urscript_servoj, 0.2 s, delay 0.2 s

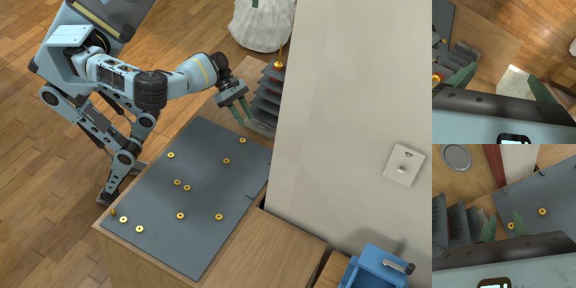R joints 137 29 -112 106 -128 86 111, 624 -191 878, 64 -35 -68, -49 -87 0, 33. L joints 151 22 -84 64 108 -115 48, 566 162 1131, 0 0 -100, 0 100 0, 110. Torso joints 316. Base. Camera 854 -1401 2143, -17 64 -75, 96 29 2
servoj([2.3869, 0.5095, -1.9585, 1.8483, -2.2342, 1.5074, 1.9422]) # right
rq_move(178) # right
servoj([2.6323, 0.3783, -1.4739, 1.1229, 1.8843, -2.0031, 0.8352]) # left
rq_move(0) # left
set_torso([0.316])
set_base([0.000, 0.000, 0.0000])

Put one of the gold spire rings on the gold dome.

servoj([2.2876, 0.5038, -2.0040, 1.8290, -2.3336, 1.4798, 2.0152]) # right
